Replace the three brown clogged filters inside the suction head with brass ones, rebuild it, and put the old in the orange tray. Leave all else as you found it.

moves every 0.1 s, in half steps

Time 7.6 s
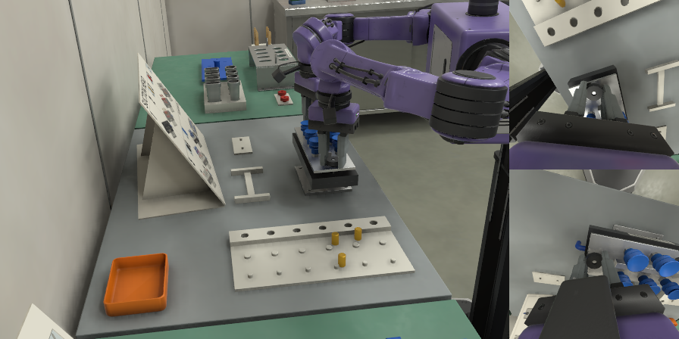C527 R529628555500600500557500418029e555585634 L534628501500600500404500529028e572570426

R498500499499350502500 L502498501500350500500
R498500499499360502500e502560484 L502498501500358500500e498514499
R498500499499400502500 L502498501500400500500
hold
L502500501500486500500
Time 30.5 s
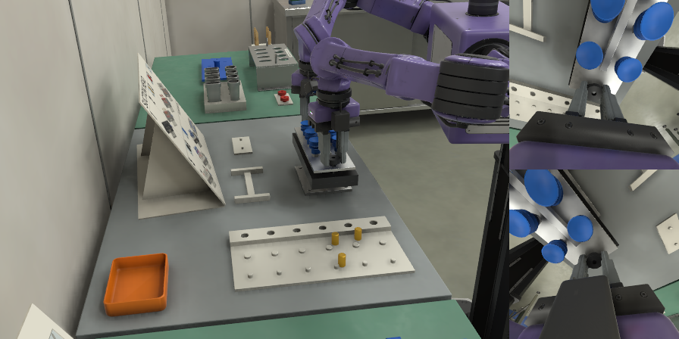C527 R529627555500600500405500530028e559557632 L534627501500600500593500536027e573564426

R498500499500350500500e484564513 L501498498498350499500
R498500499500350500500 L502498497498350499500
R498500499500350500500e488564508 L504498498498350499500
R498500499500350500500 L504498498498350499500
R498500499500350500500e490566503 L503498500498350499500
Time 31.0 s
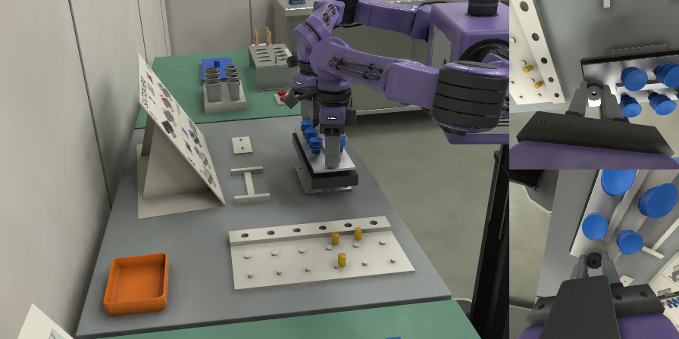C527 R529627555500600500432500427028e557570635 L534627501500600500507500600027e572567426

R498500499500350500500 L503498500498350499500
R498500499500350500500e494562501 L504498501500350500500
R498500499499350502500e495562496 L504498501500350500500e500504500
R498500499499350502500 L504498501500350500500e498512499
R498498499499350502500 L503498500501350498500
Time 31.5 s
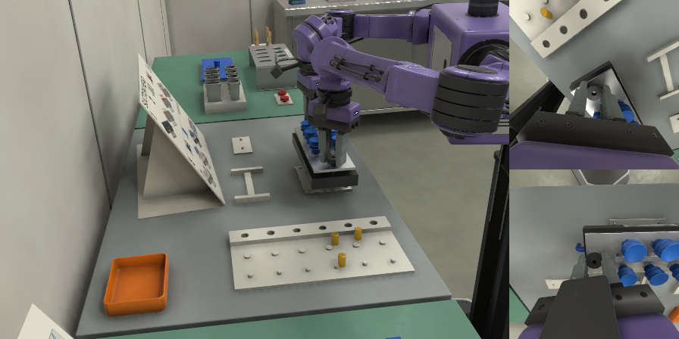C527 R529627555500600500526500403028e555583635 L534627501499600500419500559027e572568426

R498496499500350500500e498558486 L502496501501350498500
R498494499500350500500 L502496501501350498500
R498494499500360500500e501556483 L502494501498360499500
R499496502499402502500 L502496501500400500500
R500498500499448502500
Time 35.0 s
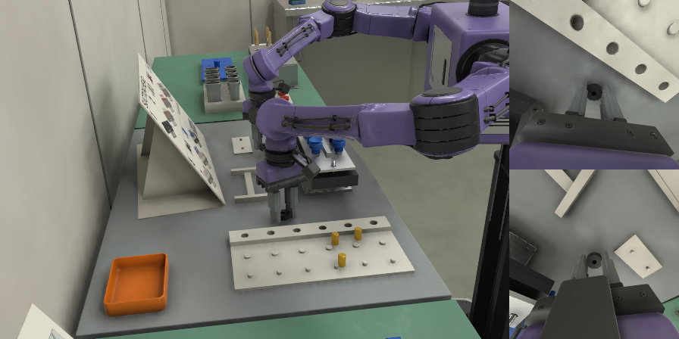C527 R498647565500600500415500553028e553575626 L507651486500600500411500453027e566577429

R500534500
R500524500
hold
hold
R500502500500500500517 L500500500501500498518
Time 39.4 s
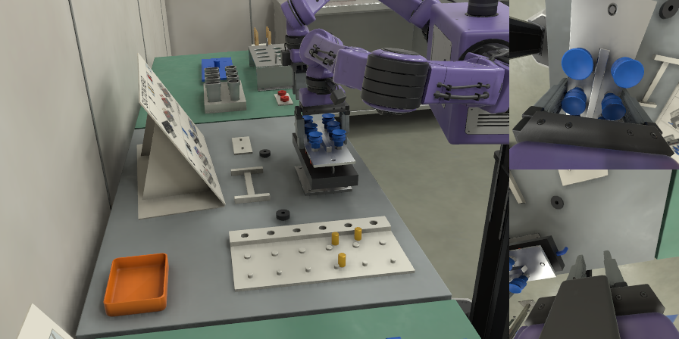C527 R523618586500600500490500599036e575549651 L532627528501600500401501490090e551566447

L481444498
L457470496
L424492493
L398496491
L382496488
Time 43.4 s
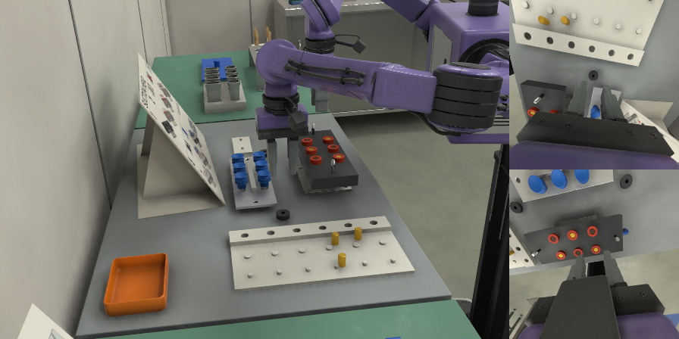C527 R532610541500600500490500599036e564541617 L508621480499600500401500489028e573568425

L547478418
L534484440
L520492468
hold
hold
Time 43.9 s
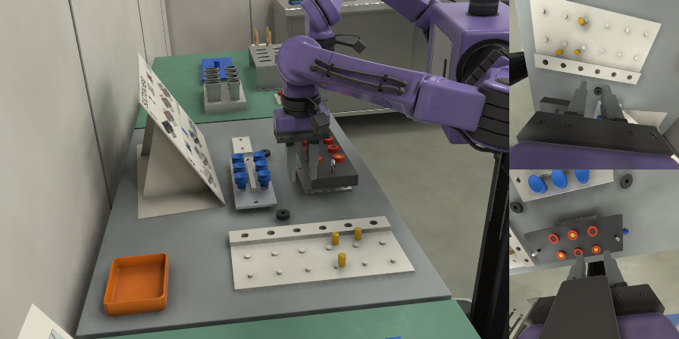C527 R532610541500600500490500599036e564541617 L516618468500600500401500490028e583572419

L500500500500500500500
hold
hold
R493516499
R483534499
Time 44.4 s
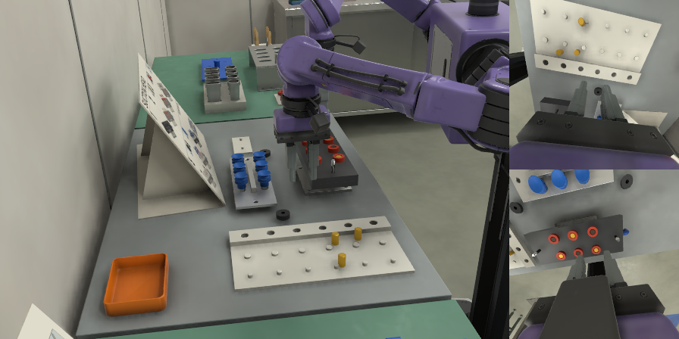C527 R531612541500600500490500600036e564541617 L516618468500600500401500490028e584572419

R467558500
R460574499e472544488
R464582500e470550489
R476582499e473548492
R487566500
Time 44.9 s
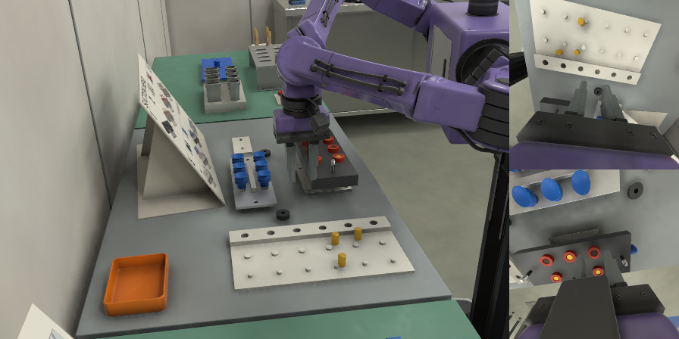C527 R524628540500600500490500599036e559549614 L515618468500600500401500490028e584572419

R496548499
R500526500
hold
hold
hold
R500500500500500500485
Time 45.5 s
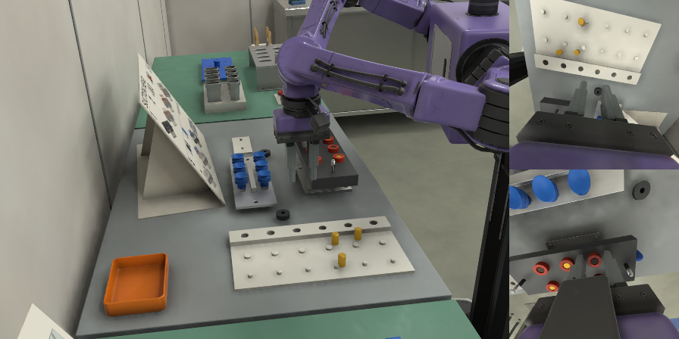C527 R524632540500600500490500599036e557552613 L515618468500600500401500490028e584572419

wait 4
R502500501500500500495
hold
hold
R499498502
hold
hold
R500500500
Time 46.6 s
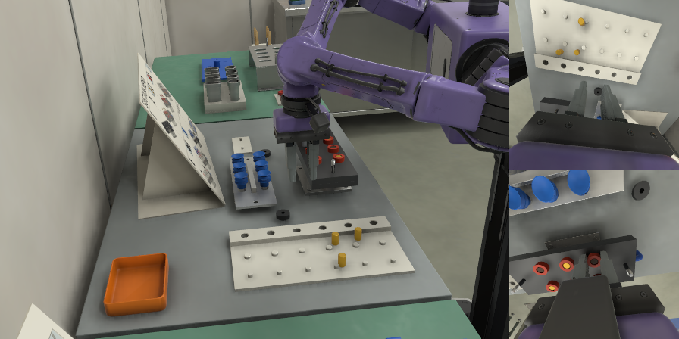C527 R524632540500600500490500599025e557552613 L515618468500600500401500490028e584572419

R500486500 L501500511
R500458500 L505502532
R499440507 L508504565e472492513
R500442523 L512504594
R498454547e515482545 L513506615
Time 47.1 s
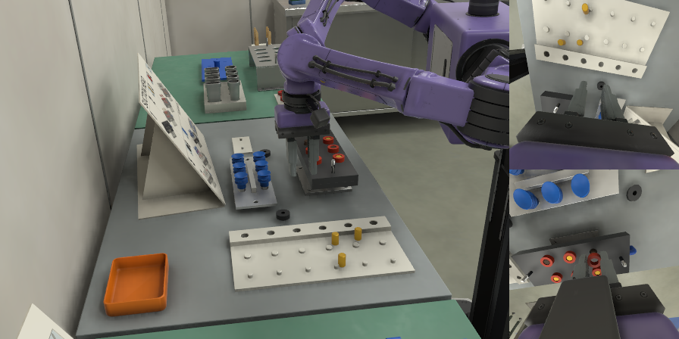C527 R524624541500600500490500599025e559548615 L517619476500600500401500490028e579570421

R496462576e519486566 L515508626
R494468597e524488585 L514508631
R499480611e531494593 L515508632
R499490617e534500596 L517506633
R503498619e540506595 L518508632
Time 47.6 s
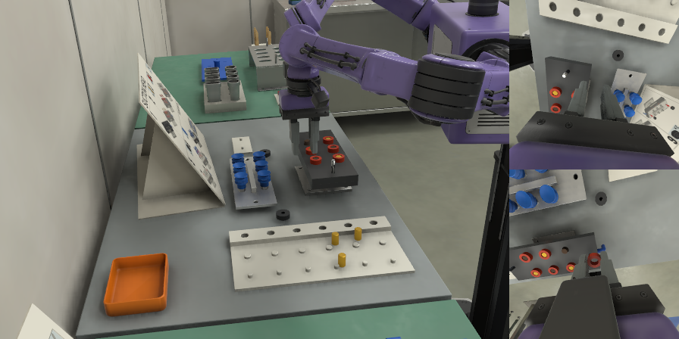C527 R523618561499600499490500599025e565546633 L520620504500600499401500490028e564565433

R501498615e542508589 L515508632
R500498610e544510580 L515508632
R501498592e538510565 L514508628
R501500570 L515510619
R502500542 L513522597
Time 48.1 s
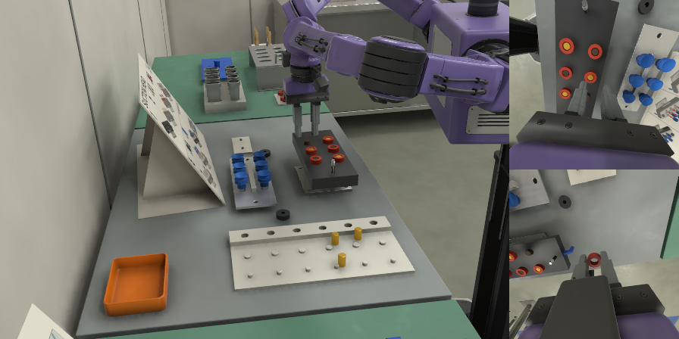C527 R523618583500600499490501599025e573548649 L523622532500600499401500490028e549562452

R499500520 L508538565
L502550532
L501552511
L500540503
L500522500
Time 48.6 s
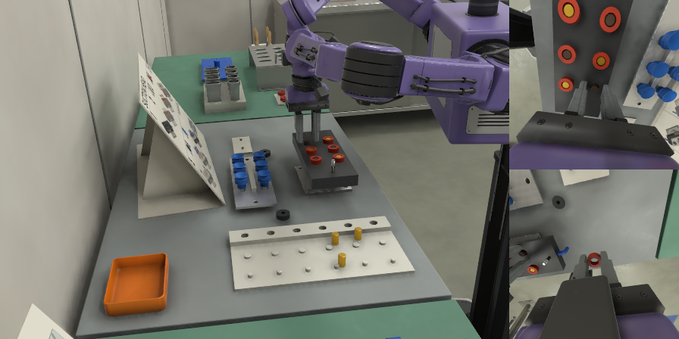C527 R523618585500600500490500599025e574548651 L524631540500600500401500490028e544566460

L500508500
hold
hold
L500500500500500500479
hold
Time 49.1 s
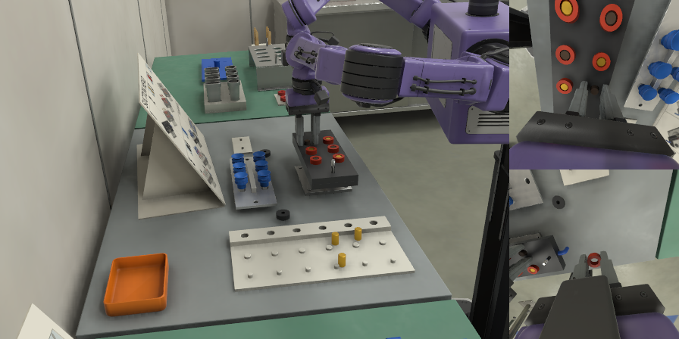C527 R523618585500600500490500599025e574548651 L524632541500600500401500490013e544567460

hold
hold
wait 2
L500486500
L500470500
L500454500
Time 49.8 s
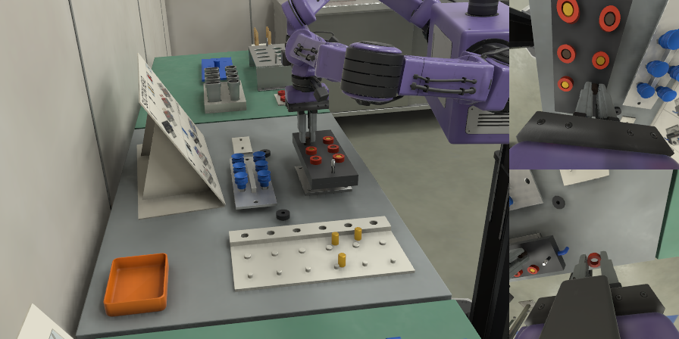C527 R523618586500600500490500599025e574548651 L524630541500600500401500490012e544566460

L498450496
L489458479
L476468456
L460472425
L447472402
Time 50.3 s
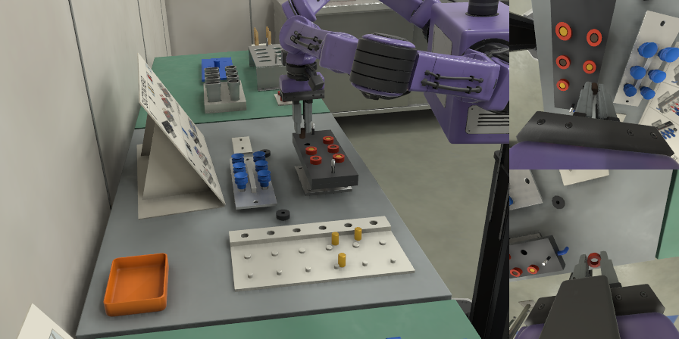C527 R523618586500600500490500599025e574548651 L520621532500600500401500490012e548562455

L440474386
L436482381
L436494378
L433506378
L434512377
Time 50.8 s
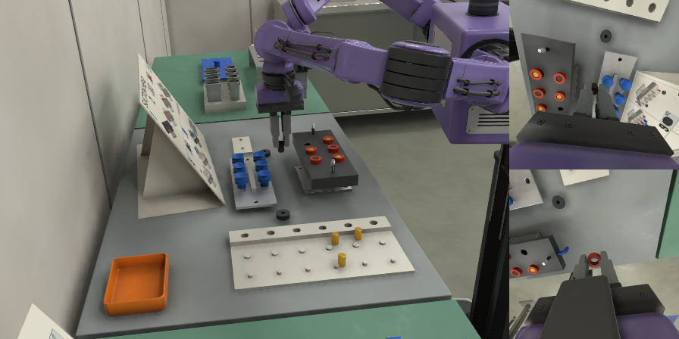C527 R523618586500600500490500599025e574548651 L506619507500600501401500490012e557562441

L433516378
L433516378
L431518381
L425518382496500505500
L421520384495500509500
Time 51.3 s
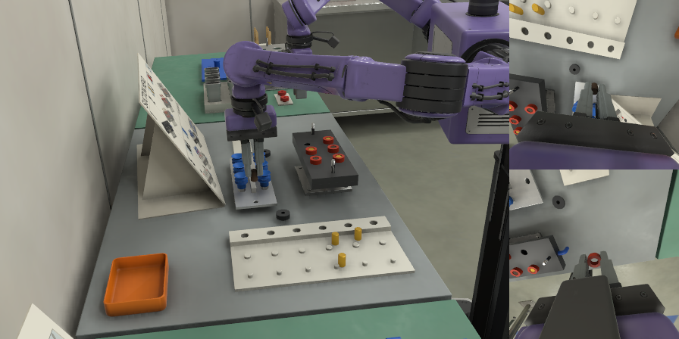C527 R523618585500600500490500599025e574548651 L491623481500600500401500490012e561565435

L414522386492500519500
L410522388489500527500
L405524392487500533500
L402524392487500536500
L399524395486500537500
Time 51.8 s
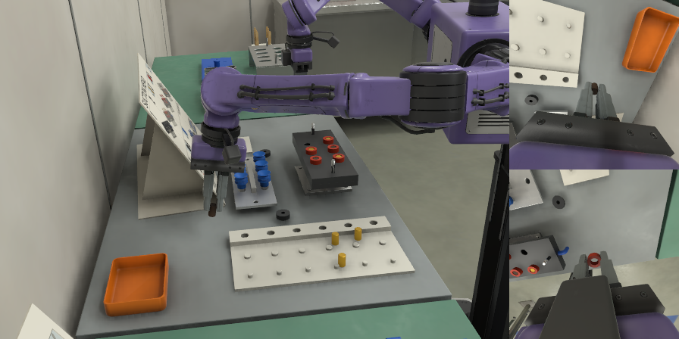C527 R523618585500600500490500599025e574548651 L471628457480598493403480491012e561568434

L399524395486500537500
L398524397487500536500
L398522397487500536500
L402522402487500536500
L410520408488500534500
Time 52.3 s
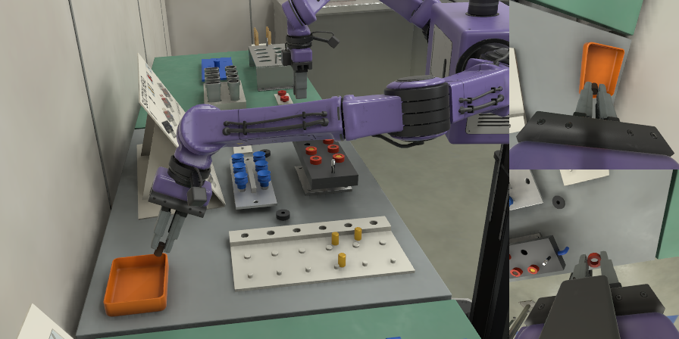C527 R523618585500600500490500599025e574548651 L450633434457589484411456493012e557574437

L427516427490500528500
L447510448492500519500
L468504472494500513500
hold
hold
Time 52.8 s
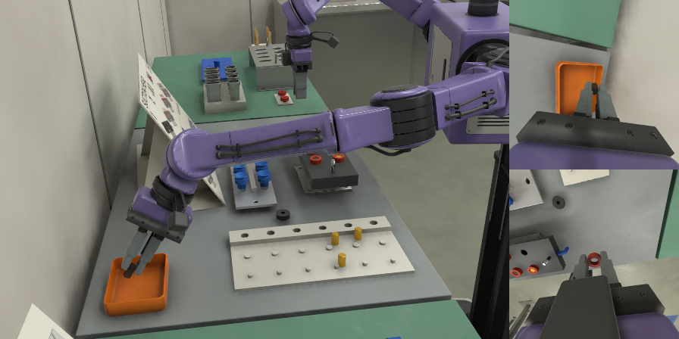C527 R523618585500600500490500599025e574548651 L441635425447582481417445495012e553579441

hold
hold
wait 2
L500500503
hold
L499500502
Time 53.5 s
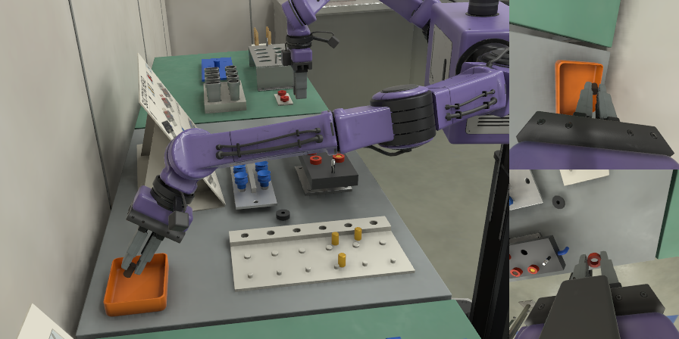C527 R523618585500600500490500599025e574548651 L441635426447582481417445496012e553579441

hold
hold
hold
L502524501
L503548500
L501564498
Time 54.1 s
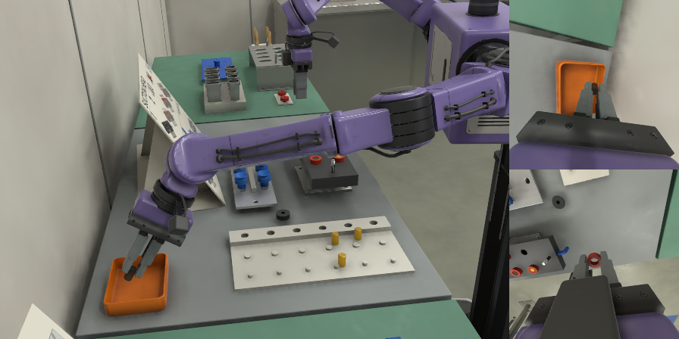C527 R523618586500600500490500599025e574548651 L441638426447582481417445496012e553581441

L501556498
L501536498
hold
hold
L500500500500500500512
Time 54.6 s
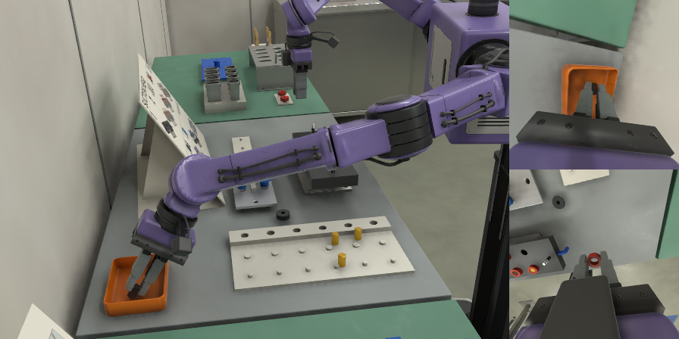C527 R523618585500600500490500599025e574548651 L441646425447582481417445495012e552584442

L500500500
hold
hold
hold
hold
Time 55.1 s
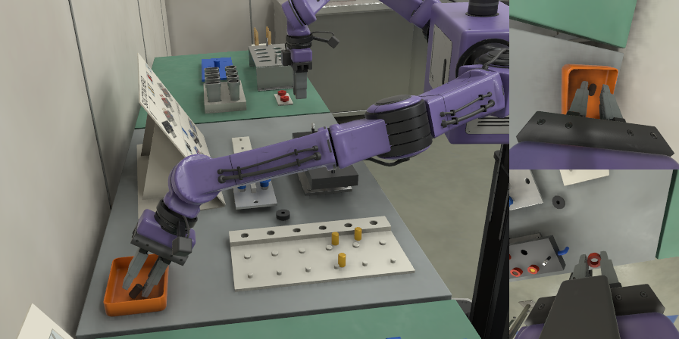C527 R523618585500600500490500599025e574548651 L441646425447582481417445495024e552584442

hold
hold
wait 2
L509472502
L519448505
L538446507501500496500
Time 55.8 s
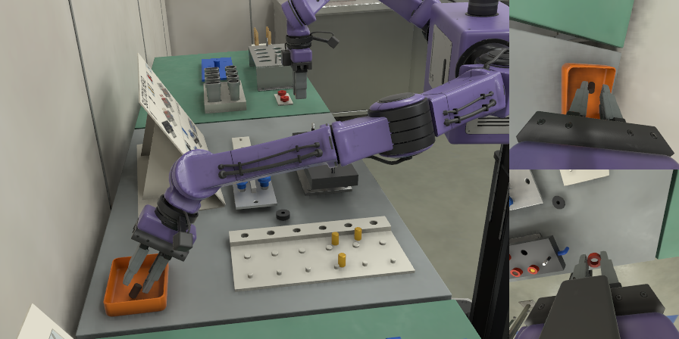C527 R523618585500600500490500599025e574548651 L442642426447582481417445496024e554582440

L557468512505500491508
L584490516505500484500e556484445
L606498518509500479500e568486439
L623496521509500476500e578494437
L631494522510500475500e580492444
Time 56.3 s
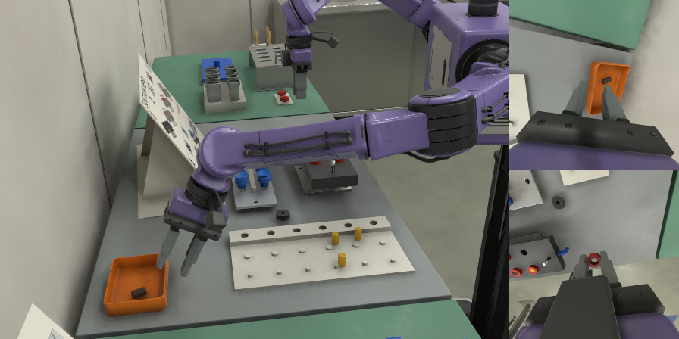C527 R523618585500600500490500599025e574549651 L460638429455588484411454494032e567577428

L635494523510500475500e578500450
L635496523510500475500
L635496523510500472500
L634496524510500472500
L634494524510500472500
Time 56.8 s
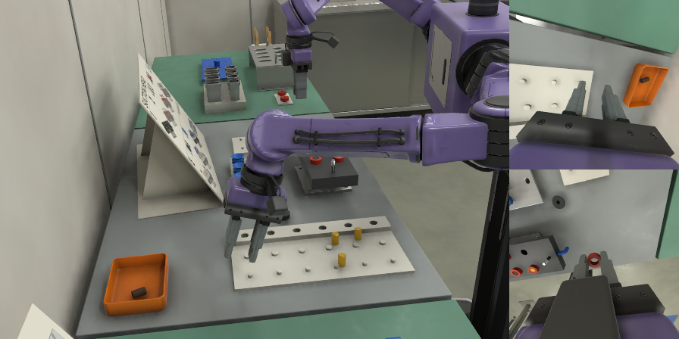C527 R523618585500600500490500599025e574548651 L488637434472595490405471491032e585579418

L637496524510500472500
L635494523510500472500
L635494523510500472500
L628494522510500475500
L619494520509500476500
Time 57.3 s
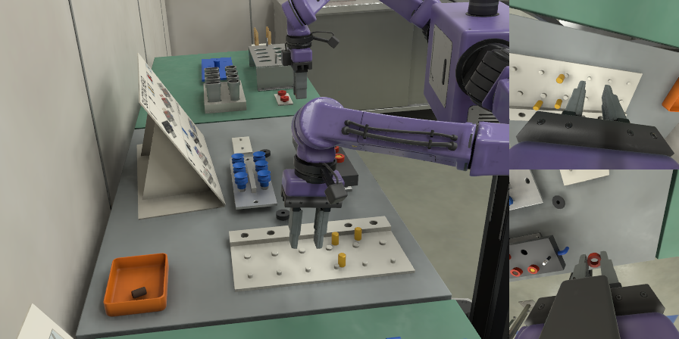C527 R523618585500600500490500599025e574548651 L517635439490599496401490490032e602585414

L593494518508500481500
L567496512505500484500
L536498506
L516500502
hold
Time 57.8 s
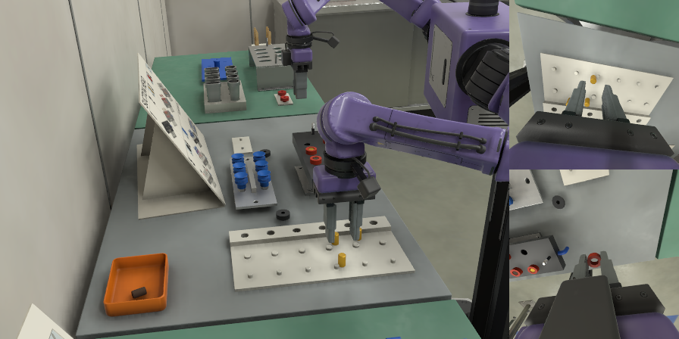C527 R523618585500600500490500599025e574548651 L531635441500600500401500490032e610588414

hold
hold
L504514501
L508528503
L508546503
L505552504
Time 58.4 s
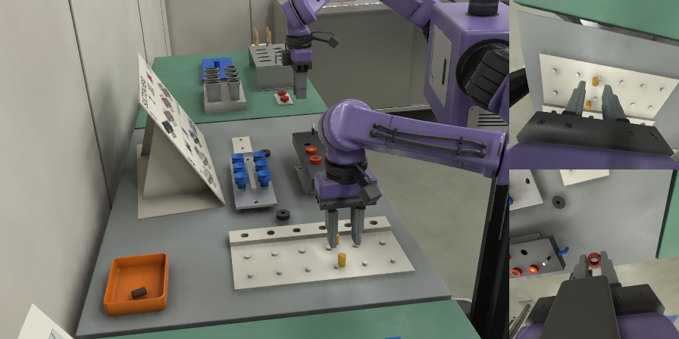C527 R523618585500600500490500599025e574548651 L532639441500600500401500489032e611589414

L502548501
L502536501
L500520500
hold
L500502500
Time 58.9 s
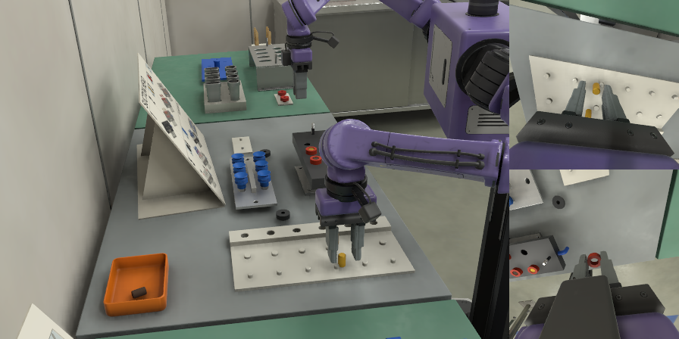C527 R523618585500600500490500599025e574548651 L532646442500600500401500489032e611589414

hold
L500500500500500500475
hold
hold
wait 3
L502474501
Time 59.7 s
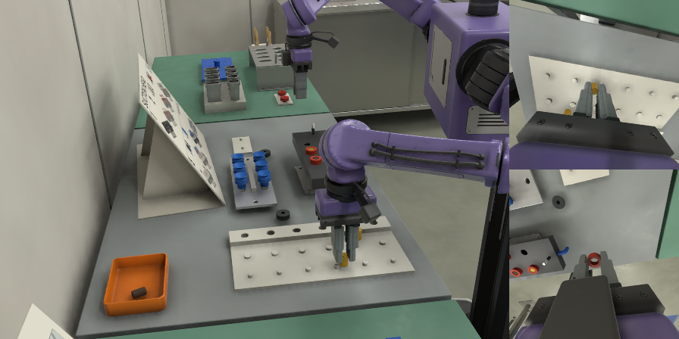C527 R523618585500600500490500599025e574548651 L532646442500600500401500489013e611589414

L501448506
L499416527
L496402553
L492396581
L491402598
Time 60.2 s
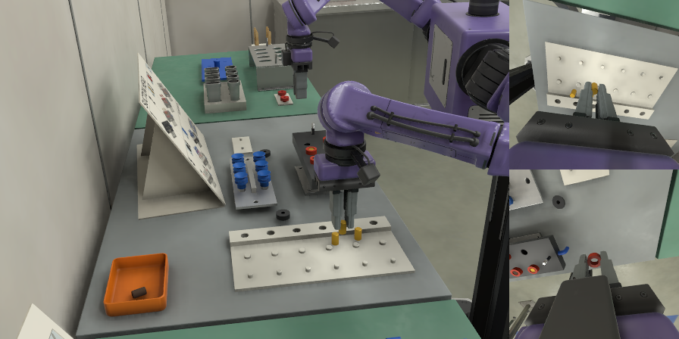C527 R523618585500600500490500599025e574548651 L532630449500600500401500489013e607587414

L490420612
L490440625
L491466633
L489482639e402448530
L490496642e397458541
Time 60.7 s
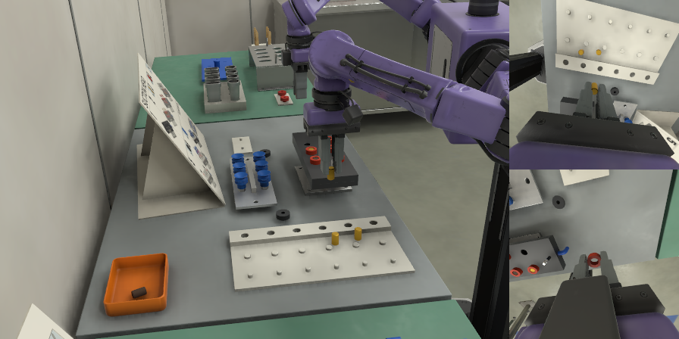C527 R523618585500600500490500599025e574548651 L529617475500600499401500489013e588576417

L488500644e393462551
L488502644
L488502644
L488502644
L490502645
